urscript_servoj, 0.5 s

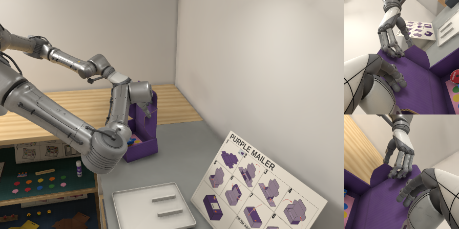R joints 42 41 -51 112 52 -39 -13, 652 -22 224, 40 26 -88, 19 92 35, 54, tips 12 9 134, 25 79 136, 6 80 136, -11 79 132. L joints 41 60 -61 115 49 -22 -4, 644 143 204, 43 -22 -88, -28 89 -36, 52, tips 12 -11 133, 25 -79 135, 7 -80 135, -11 -82 131. Torso joints 834. Base. Camera 130 -1231 817, 43 80 -43, 89 -46 3
servoj([0.7355, 0.7154, -0.8841, 1.9471, 0.9082, -0.6886, -0.2276]) # right
rq_move(123) # right
set_thumb([0.012, 0.009, 0.134]) # right
set_index([0.025, 0.079, 0.136]) # right
set_middle([0.006, 0.080, 0.136]) # right
set_ring([-0.011, 0.079, 0.132]) # right
servoj([0.7215, 1.0467, -1.0569, 2.0050, 0.8535, -0.3798, -0.0720]) # left
rq_move(127) # left
set_thumb([0.012, -0.011, 0.133]) # left
set_index([0.025, -0.079, 0.135]) # left
set_middle([0.007, -0.080, 0.135]) # left
set_ring([-0.011, -0.082, 0.131]) # left
set_torso([0.834])
set_base([0.000, 0.000, 0.0000])

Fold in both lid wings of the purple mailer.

servoj([0.7819, 0.6564, -0.7916, 2.0348, 0.7512, -0.9989, 0.1965]) # right
rq_move(155) # right
set_thumb([0.013, 0.015, 0.134]) # right
set_index([0.025, 0.073, 0.136]) # right
set_middle([0.006, 0.073, 0.135]) # right
set_ring([-0.011, 0.074, 0.132]) # right
servoj([0.8855, 1.1911, -1.1761, 2.0834, 1.1464, -0.4032, -0.1565]) # left
rq_move(255) # left
set_thumb([0.018, -0.058, 0.123]) # left
set_index([0.023, -0.056, 0.130]) # left
set_middle([0.006, -0.065, 0.132]) # left
set_ring([-0.011, -0.075, 0.131]) # left
set_base([0.000, 0.000, 0.0001])
